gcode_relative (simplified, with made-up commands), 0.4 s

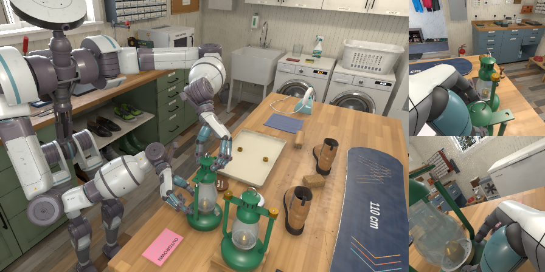R 697 99 54, 81 32 -49, 36 -93 0, 32, tips 28 22 153, 26 95 155, 9 54 91. L 739 124 248, 12 -51 -85, -97 -23 0, 35, tips 22 -29 153, 34 -84 155, 9 -84 154. Base. Camera 1193 -442 772, -56 66 -50, 75 66 4

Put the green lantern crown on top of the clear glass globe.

T1 G91 G1 X0.0 Y0.0 Z0.0 A0.0 B0.0 C0.0 S32.5
T2 G91 G1 X0.4 Y0.5 Z-6.3 A0.0 B0.0 C0.0 S20.0
